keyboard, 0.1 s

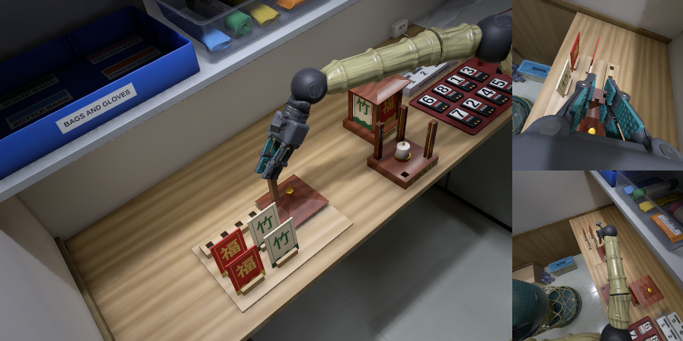R -96 757 740, -54 74 -40, -60 0 80, 17. Camera 1901, -12 71 70, 99 17 0

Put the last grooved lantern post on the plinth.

> d23 r2 w8 x17
